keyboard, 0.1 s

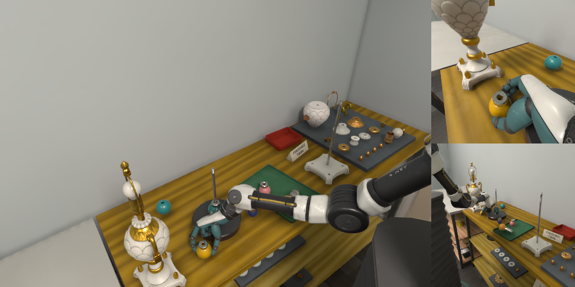R -85 830 572, -18 81 -56, -96 -1 30, 43, tips 15 17 124, 24 75 125, 6 74 125, -10 43 55, -21 41 50. Base. Camera 855, -3 58 82, 100 6 0

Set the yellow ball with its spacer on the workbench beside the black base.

> r1 x15 thumb -1 -10 3 index 1 5 1 middle 0 5 2
